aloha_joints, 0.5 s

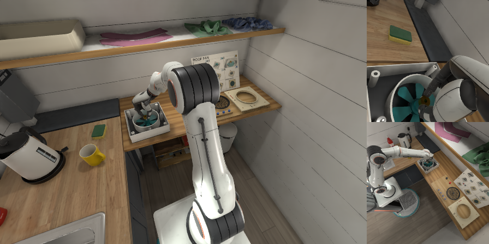R joints 2 28 95 31 43 -85, 711 88 89, -1 -1 -100, 74 67 -1, 8, tips 21 47 176, 22 89 177, 10 64 89, -15 61 79, -31 59 72. Torso joints 558. Camera 16 125 725, 63 -27 -73, -40 -92 0
[0.028, 0.492, 1.650, 0.548, 0.757, -1.491, 0.06, 0.021, 0.047, 0.176, 0.022, 0.089, 0.177, 0.010, 0.064, 0.089, -0.015, 0.061, 0.079, -0.031, 0.059, 0.072, 0.558]

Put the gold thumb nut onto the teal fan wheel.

[0.033, 0.501, 1.646, 0.565, 0.758, -1.509, 0.00, 0.022, 0.059, 0.172, 0.023, 0.078, 0.174, 0.009, 0.064, 0.089, -0.014, 0.060, 0.079, -0.030, 0.059, 0.072, 0.558]
